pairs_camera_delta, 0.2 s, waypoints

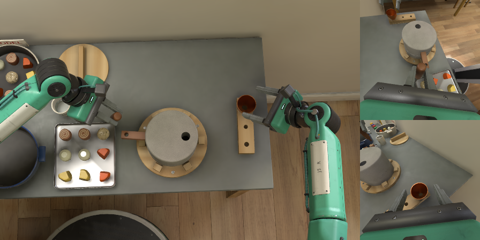R 202 -47 1307, -68 -23 69, 47 -86 18, 72. L -167 -10 1229, 56 40 72, -39 90 -20, 21. Base. Camera 1348, 0 -22 -98

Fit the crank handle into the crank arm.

R: position x=+0 y=+0 z=+0 | L: position x=+6 y=+4 z=-7 rotation rx=-2.1 ry=+4.2 rz=-8.6 grip=-9 | base forward=+0 left=+0 turn_left=+0.0
